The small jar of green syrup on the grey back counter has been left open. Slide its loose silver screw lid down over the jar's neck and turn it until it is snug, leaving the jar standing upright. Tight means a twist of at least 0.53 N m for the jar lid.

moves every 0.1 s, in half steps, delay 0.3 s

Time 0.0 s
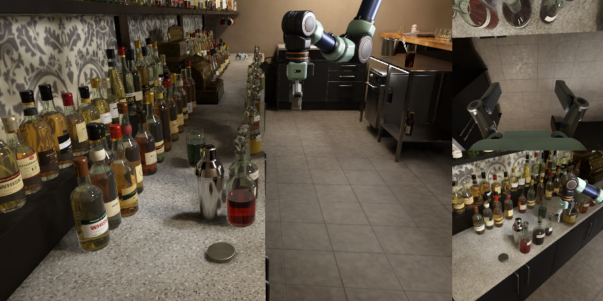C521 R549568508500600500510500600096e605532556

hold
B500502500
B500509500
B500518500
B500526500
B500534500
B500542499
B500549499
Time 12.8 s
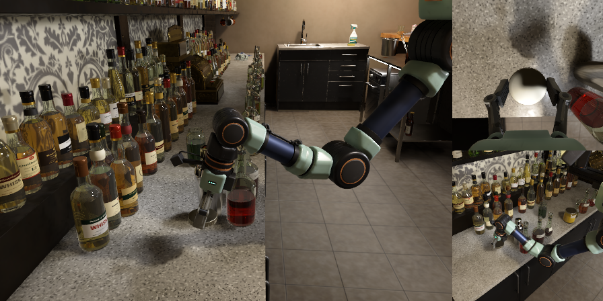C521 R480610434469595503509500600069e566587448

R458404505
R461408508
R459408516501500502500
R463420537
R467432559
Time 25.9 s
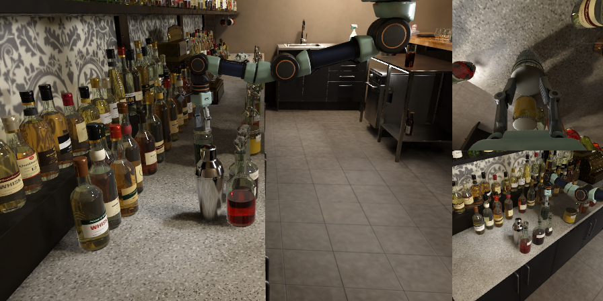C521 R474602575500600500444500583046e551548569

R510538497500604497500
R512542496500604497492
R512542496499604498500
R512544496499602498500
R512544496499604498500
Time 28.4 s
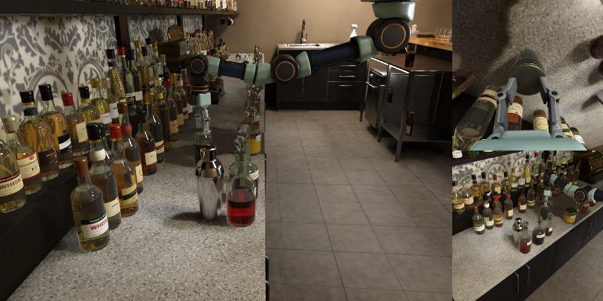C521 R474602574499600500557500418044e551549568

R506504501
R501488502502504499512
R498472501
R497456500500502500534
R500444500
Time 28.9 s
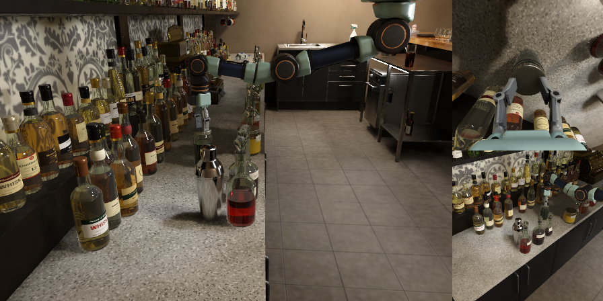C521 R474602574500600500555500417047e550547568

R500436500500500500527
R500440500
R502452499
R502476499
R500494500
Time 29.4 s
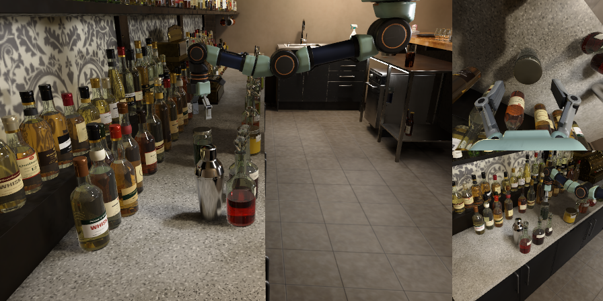C521 R474588574500600500554500416095e549542568

hold
hold
hold
hold
hold
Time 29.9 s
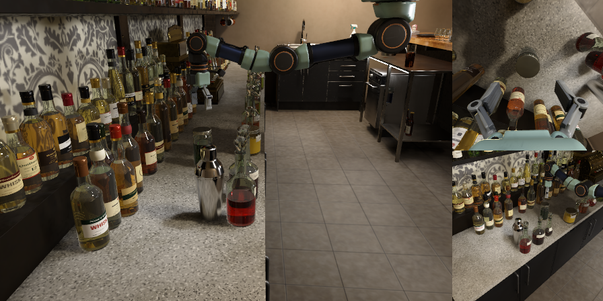C521 R474584574500600500554500416096e549541568

hold
hold
hold
hold
hold
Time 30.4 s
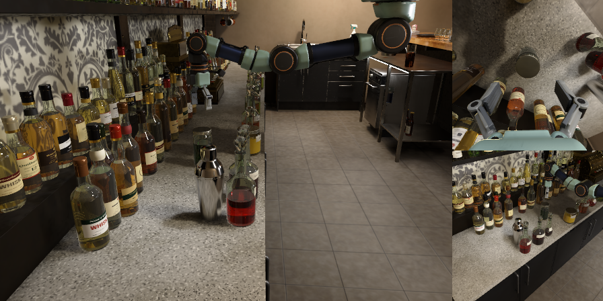C521 R474584574500600500554500416096e549541568

done
